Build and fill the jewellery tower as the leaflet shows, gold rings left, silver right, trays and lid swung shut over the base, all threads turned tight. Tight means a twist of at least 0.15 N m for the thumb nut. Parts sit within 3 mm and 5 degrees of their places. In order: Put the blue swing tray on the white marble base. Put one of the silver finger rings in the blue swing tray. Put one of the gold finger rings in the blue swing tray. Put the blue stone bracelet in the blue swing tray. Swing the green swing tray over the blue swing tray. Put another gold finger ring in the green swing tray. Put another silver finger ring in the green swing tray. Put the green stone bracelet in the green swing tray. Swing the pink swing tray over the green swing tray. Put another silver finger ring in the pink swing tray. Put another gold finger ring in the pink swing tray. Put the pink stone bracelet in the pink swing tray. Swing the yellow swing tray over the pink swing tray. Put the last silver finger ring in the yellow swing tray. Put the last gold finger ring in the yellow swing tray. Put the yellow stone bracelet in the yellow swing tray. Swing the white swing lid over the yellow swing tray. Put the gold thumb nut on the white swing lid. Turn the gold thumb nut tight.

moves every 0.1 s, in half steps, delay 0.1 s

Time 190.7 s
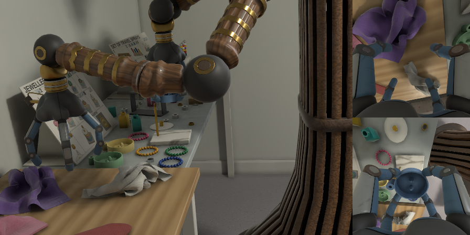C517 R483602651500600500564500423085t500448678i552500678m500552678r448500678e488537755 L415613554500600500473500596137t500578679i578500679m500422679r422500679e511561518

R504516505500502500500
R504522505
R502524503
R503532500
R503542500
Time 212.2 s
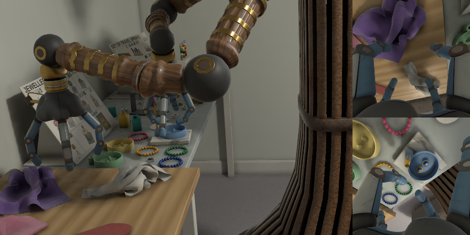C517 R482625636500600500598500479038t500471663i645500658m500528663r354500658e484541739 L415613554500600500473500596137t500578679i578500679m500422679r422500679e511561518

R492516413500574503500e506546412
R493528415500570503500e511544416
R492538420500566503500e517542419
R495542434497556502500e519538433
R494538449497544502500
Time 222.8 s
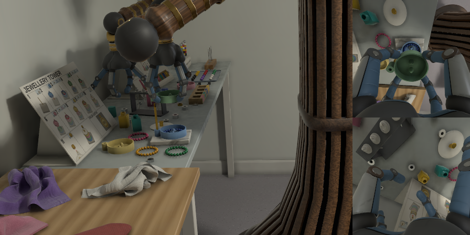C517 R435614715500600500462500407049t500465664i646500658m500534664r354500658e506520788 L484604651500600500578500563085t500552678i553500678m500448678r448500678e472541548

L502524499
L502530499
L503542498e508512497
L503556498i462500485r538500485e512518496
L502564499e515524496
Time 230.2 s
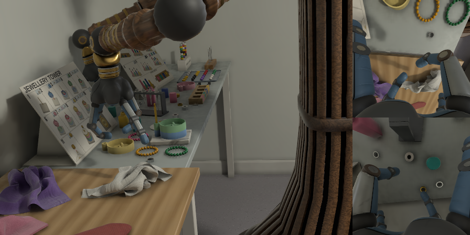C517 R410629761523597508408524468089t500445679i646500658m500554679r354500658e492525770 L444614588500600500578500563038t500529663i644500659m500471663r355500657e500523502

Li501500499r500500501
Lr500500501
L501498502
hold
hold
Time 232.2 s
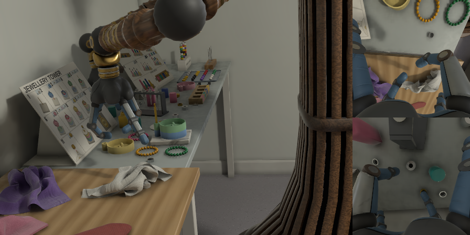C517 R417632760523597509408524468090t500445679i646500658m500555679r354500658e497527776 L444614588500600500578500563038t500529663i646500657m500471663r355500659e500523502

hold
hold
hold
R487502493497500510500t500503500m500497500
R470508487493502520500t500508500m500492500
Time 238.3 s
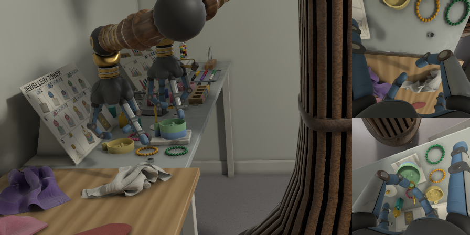C517 R483617648500600501404501473015t500482662i632500669m500516663r379500674e488541751 L444614588500600500578500563038t500529663i646500657m500471663r355500659e499523502

R501544502
R501524502
R501508502
hold
hold
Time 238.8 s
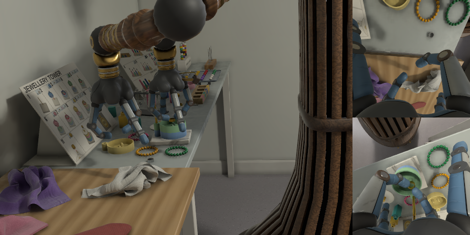C517 R483623647500600500404500472015t500482662i632500669m500516663r379500674e490543751 L444614588500600500578500563038t500529663i646500657m500471663r355500659e500523502

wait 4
R502500503
hold
hold
hold
R501508504
R498516507
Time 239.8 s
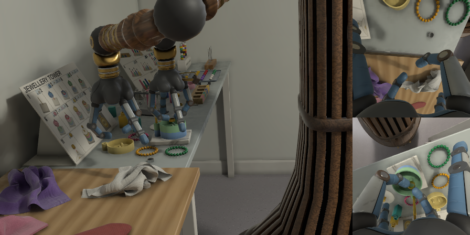C517 R483624648500600500404500472015t500482662i632500669m500516663r379500674e490544751 L444614588500600500578500563038t500529663i646500657m500471663r355500659e499523502

R499518506
R502514503
R503508500
R501504502
hold
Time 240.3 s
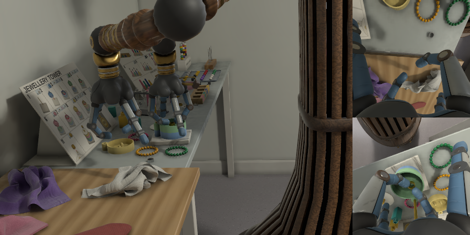C517 R483628649500600500404500472015t500482662i632500669m500516663r379500674e491545752 L444614588500600500578500563038t500529663i646500657m500471663r355500659e499523502

hold
hold
R503498500500498500500t500501499m500497498
R503498500500496500500t500501500m500499500
Rt500499500m500501500
Rt500498500m500502500
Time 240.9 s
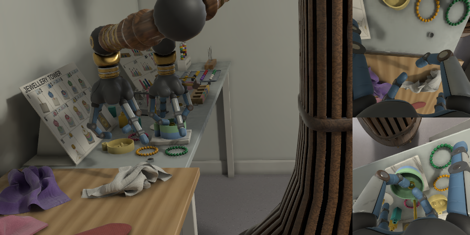C517 R483628649500600500404500471015t500482663i632500669m500516663r379500674e491545751 L444614588500600500578500563038t500529663i646500657m500471663r355500659e499523502

R501496502t500497500m500503500
R501490502t500493500i506500495m500509500r489500494
R503474500t500488500i507500495m500513500r482500489
R504454502t500486504i510500492m500517505r481500488e490478503
R501426504t500483513m500518512r487500490e482464506
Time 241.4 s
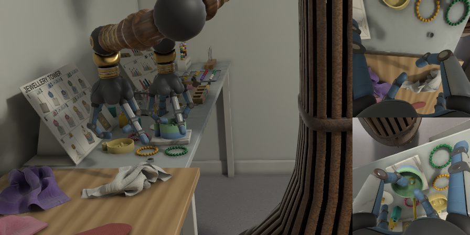C517 R483625648500600500404500471031t500474663i634500667m500524662r369500669e491544752 L444614588500600500578500563038t500529663i646500657m500471663r355500659e499523502

R499402508t500483515i508500493m500519515r492500494e480456510
R496390518t500483510m500518511e483450518
R491390534500498497500t500488504i504500496m500513505r497500498e490444530
R480418563502496496500i505500496e507450552
R468452590502496493500t500498499e527460575
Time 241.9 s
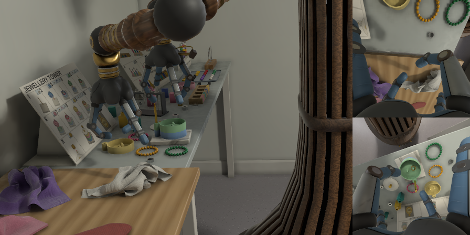C517 R481598654500600500405500470086t500447679i642500661m500553679r354500658e488529760 L444614588500600500578500563038t500529663i646500657m500471663r355500659e499523502

R458482607502496493500t500499500r499500499e542470581
R452500615502496493500i501500499e548474579
R449510614504496492500
R445514612504496492500
R440514609505496494500
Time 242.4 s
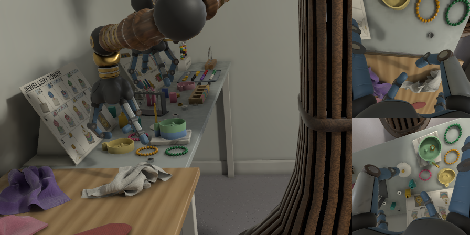C517 R469595680506600502406506466090t500445679i646500657m500554679r356500659e498523778 L444614589500600500578500563038t500529663i646500657m500471663r355500659e500523502

R436514607504494495500e528478537
R433514604504494495500e519474528
R429514602504496495500
R427514599504496495500
R423514597505496496500
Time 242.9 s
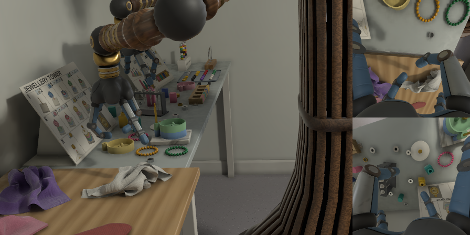C517 R451600709513599504409513461090t500445679i646500657m500554679r356500659e506519788 L444614588500600500578500563038t500529663i646500657m500471663r355500659e500523502

R419520592505496496500e479486486
R418526587505494496500
R419540579505494496500
R422556572505496496500
R427570563506496498500e458526444
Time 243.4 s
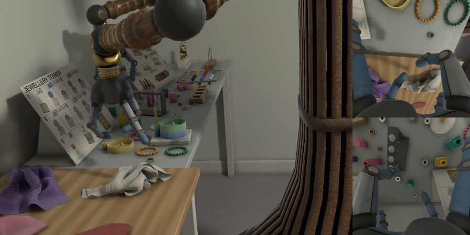C517 R429607733519598507412520457090t500445679i646500657m500554679r356500659e502517784 L444614588500600500578500563038t500529663i646500657m500471663r355500659e500523502

R434576555504496499500e456526438
R447570543e460528440
R460560530504498502500
R476542518
R488528507
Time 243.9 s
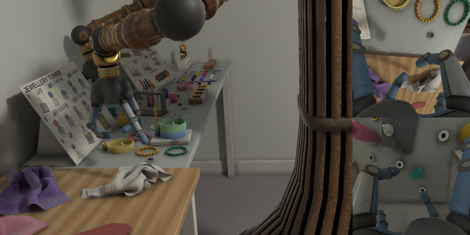C517 R412625748522597510414524455090t500445679i646500657m500554679r356500659e492524770 L444614588500600500578500563038t500529663i646500657m500471663r355500659e500523502

R495512504
hold
R502498499
hold
hold
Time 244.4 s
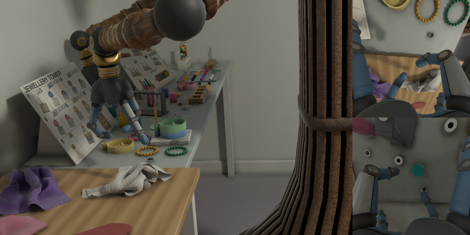C517 R410629749521597511414524455090t500445679i646500657m500554679r356500659e491526767 L444614588500600500578500563038t500529663i646500657m500471663r355500659e500523502

hold
hold
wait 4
R500510497
R500522497
R502526499
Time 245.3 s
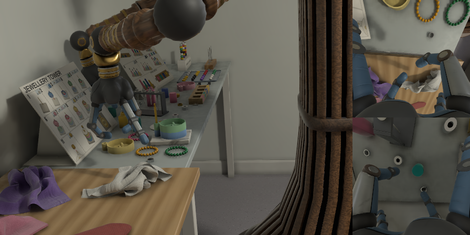C517 R410630748521597511414524455090t500445679i646500657m500554679r356500659e491526767 L444614588500600500578500563038t500529663i646500657m500471663r355500659e500523502

R501522502500500500500
R503514500
R503506500
R507502510
R513500517
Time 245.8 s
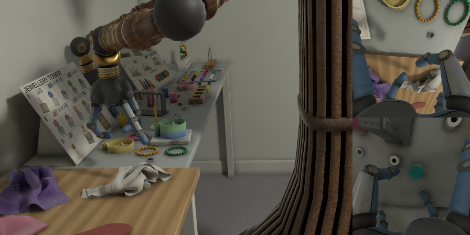C517 R409635748521597511414524455090t500445679i646500657m500554679r356500659e490529764 L444614588500600500578500563038t500529663i646500657m500471663r355500659e500523502

R520498530
R528498539e514496525
R530500545
R527498542
R523498533
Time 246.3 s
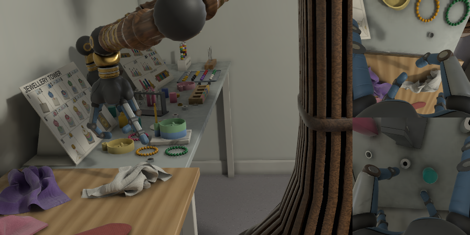C517 R415636758521597511414524455090t500445679i646500657m500554679r356500659e496529773 L444614588500600500578500563038t500529663i646500657m500471663r355500659e500523502

R515498523
R508494511
R504486502
R503474500
R503468500
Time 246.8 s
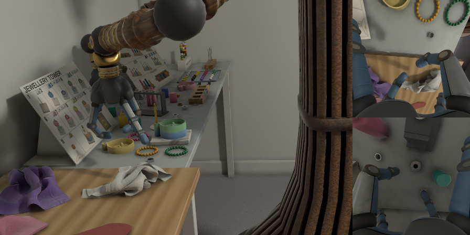C517 R417634762521597511414524455090t500445679i646500657m500554679r356500659e499528777 L444614588500600500578500563038t500529663i646500657m500471663r355500659e500523502

R503476500
hold
hold
hold
R487504493496506508500t500506500m500494500
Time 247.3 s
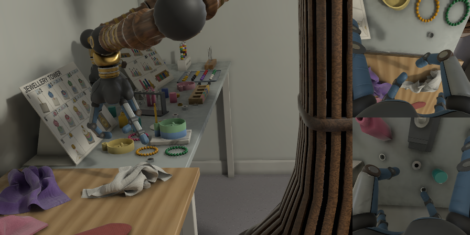C517 R418630762521597511414524455090t500445679i646500657m500554679r356500659e499526778 L444614589500600500578500563038t500529663i646500657m500471663r355500659e500523502

R472508483492514519500t500512497m500489497e503508500
R461518479489520526500t500513493m500488494
R457526477489522528500t500511490m500489491
R468528481493516523500t500505494
R486524491495508514500t500505494m500495494
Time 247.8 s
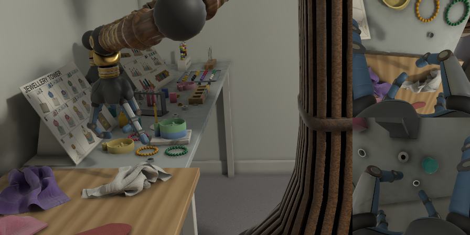C517 R409634757506600502406507466062t500460672i646500657m500541673r356500659e501530778 L444614588500600500578500563038t500529663i646500657m500471663r355500659e500523502

R498514497t500504496m500499500
Rt500502499i497500503m500496499r501500500
Rt500498502i499500500m500498497r498500498
Rt500501498m500498495
Rt500501499i500500499m500499499r497500497
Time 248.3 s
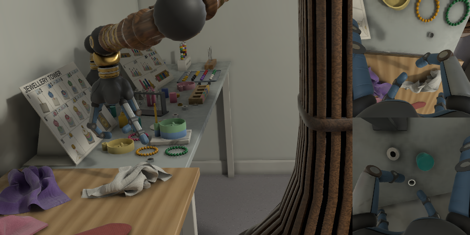C517 R406638756501600500405501470052t500464668i645500659m500535668r358500662e503533778 L444614588500600500578500563038t500529663i646500657m500471663r355500659e500523502

Rt500501498i504500497m500500499r496500497
Ri505500496m500499499r497500497
Rt500503499i502500498m500495497r500500499
R502500499t500503497i503500497m500498498r498500498
R500510497t500508498m500493499
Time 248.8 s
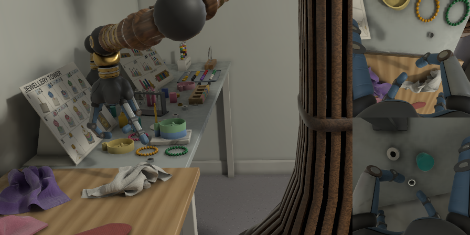C517 R406638756500600500405500470048t500465665i644500660m500533664r356500659e503533779 L444614589500600500578500563038t500529663i646500657m500471663r355500659e500523502

R499518498t500510498m500489499
R500520500m500488500
R501518502m500489500
R502512499t500505500m500495500
R502506499m500496499
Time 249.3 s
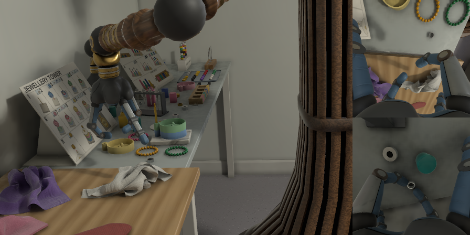C517 R406642756501600500405501470024t500477663i645500658m500520663r354500657e502535776 L444614588500600500578500563038t500529663i646500657m500471663r355500659e500523502

Rt500505500
Rt500500499
Rt500501498i497500503m500495497r504500504
R503500500t500502498i492500506m500494496r507500506
Rm500495497r507500506
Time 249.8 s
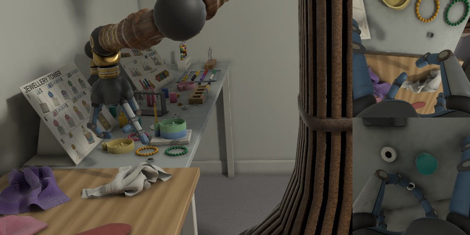C517 R406643756500600500405500470017t500480662i644500659m500516663r355500659e502536775 L444614588500600500578500563038t500529663i646500657m500471663r355500659e500523502

Ri492500506r508500506
R503496500i492500506r508500506
R503492500i492500505r508500506
R503480500i492500505r508500505
R503466500i492500505r507500505e499480508
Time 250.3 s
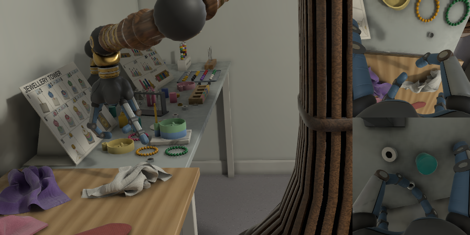C517 R406642756501600500405500470015t500480662i631500669m500515662r367500668e502536776 L444614588500600500578500563038t500529663i646500657m500471663r355500659e500523502

R503440500t500503498i493500504r505500503e498466517
R503412498500502500500i493500504r505500503e501456524
R505388496r502500501e503450528
R508378491500502500500r502500501e503444528
R517386477499506498500e507448525
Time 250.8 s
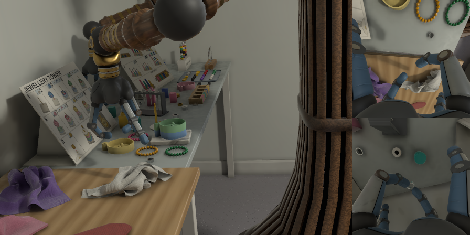C517 R407617755499600501404499471015t500481662i621500674m500515662r375500673e505522785 L444614589500600500578500563038t500529663i646500657m500471663r355500659e500523502

R533408457499510498500e509462521
R551440436499514498500r502500501e511480517
R566472415499518498500e513500510
R574498403499520498500e508518501
R578512401499522498500e504526495
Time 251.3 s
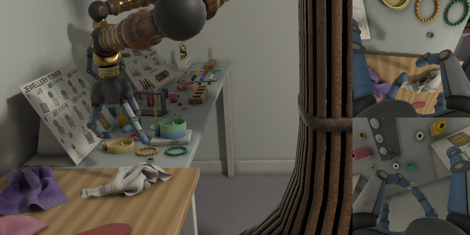C517 R421604736499600501401499485015t500481662i621500675m500515662r377500674e509518791 L444614588500600500578500563038t500529663i646500657m500471663r355500659e500523502

R576518399499522498500r502500501e500530490
R576518399499522498500e496534485
R576518399498522497500e493534480
R578518401498522497500
R576518402499522498500
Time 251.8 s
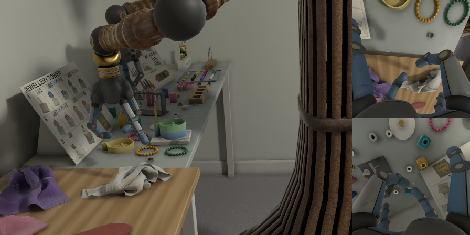C517 R440608712500600501400500504015t500481662i621500675m500515662r378500675e510524789 L444614588500600500578500563038t500529663i646500657m500471663r355500659e500523502

R576520402500520500500
R576522402499520498500e484544462
R577522403499522498500e483544458
R576520402497522500500e482546453
R577520403499520498500
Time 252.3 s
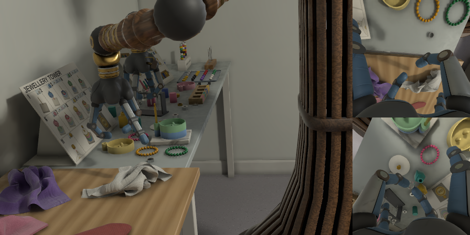C517 R462615683500600500404500527015t500481662i621500675m500515662r379500675e506539777 L444614588500600500578500563038t500529663i646500657m500471663r355500659e500523502

R574522406499520498500
R572522407500520500500
R567522416498518501500
R556524432498514501500e492540446
R541522451500510500500e493528458
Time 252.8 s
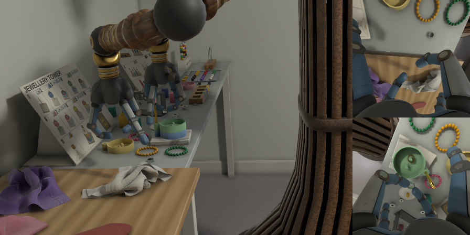C517 R479620661500600500410500543015t500481662i621500675m500515662r379500675e503551764 L444614588500600500578500563038t500529663i646500657m500471663r355500659e500523502

R527514469499508498500e498520471
R515508483
hold
R503500500498500501500
R502498503
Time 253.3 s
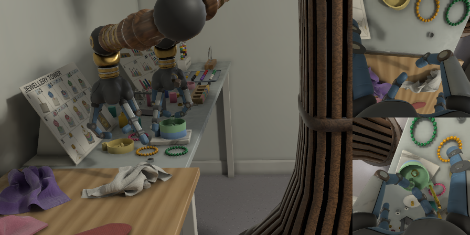C517 R484624655501600500412501547015t500481662i621500675m500515662r379500675e502556757 L444614588500600500578500563038t500529663i646500657m500471663r355500659e499523502

hold
hold
hold
R500508503
R498516504
R501516504
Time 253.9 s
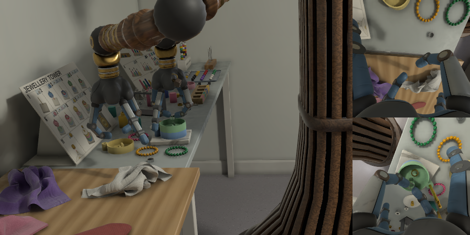C517 R484625655500600500412500547015t500481662i621500675m500515662r379500675e503556758 L444614588500600500578500563038t500529663i646500657m500471663r355500659e499523502

R502514503
R501510502501500502500
R501504502
hold
hold
